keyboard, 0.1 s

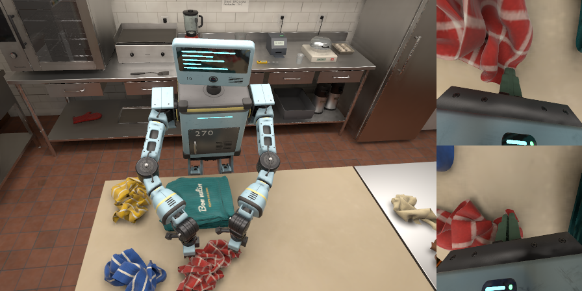R -95 1169 571, 0 100 -1, -12 1 99, 2. L 113 1170 596, 0 100 -1, 39 1 92, 0. Base. Camera 2004, 2 67 75, 100 -3 0

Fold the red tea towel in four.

R> z2
